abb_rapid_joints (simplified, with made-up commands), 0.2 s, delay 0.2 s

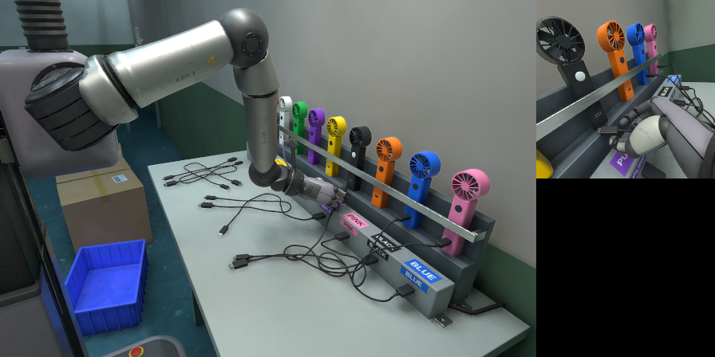R joints 116 6 9 108 32 66 59, 584 -194 893, 87 19 -46, 21 -98 -2, 13, tips 13 21 104, 13 57 105, 5 37 62, -9 34 55. Torso joints 776. Base. Camera 80 -724 1269, 45 78 -43, 87 -49 1
MoveAbsJ [115.9,6.2,9.1,107.8,31.6,65.7,58.8], v10, fine, tool0;
g_MoveTo 12.6;
Set_thumb [12.6,21.5,103.9];
Set_index [12.8,56.7,105.1];
Set_middle [4.9,36.7,62.4];
Set_ring [-8.5,34.0,55.3];
Set_torso [776.0];
Set_base [0.0,0.0,0.0];

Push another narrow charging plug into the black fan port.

MoveAbsJ [114.8,5.8,9.2,107.0,32.2,66.7,58.9], v30, fine, tool0;
g_MoveTo 8.4;
Set_thumb [12.6,24.0,103.9];
Set_index [12.9,52.9,105.1];
Set_middle [4.8,36.6,62.4];
Set_ring [-8.6,34.1,55.8];
